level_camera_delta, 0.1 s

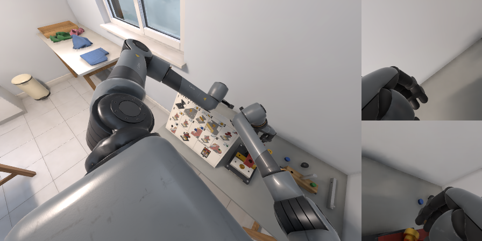R 415 586 288, 2 96 -27, 100 0 8, 28, tips 16 25 124, 26 69 124, 6 69 124, -13 40 67. L 199 559 511, -17 98 9, -50 -1 -86, 35, tips 16 -21 124, 26 -72 125, 6 -73 125, -13 -40 67. Base. Head 50 55. Camera 1534, 0 82 57, 100 0 0

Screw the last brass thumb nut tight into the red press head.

R499510500500500500499t500501499i500500500m500499500r500500500 L500500500500500500499t500500500i500500500m500500500r500500500 B500500500
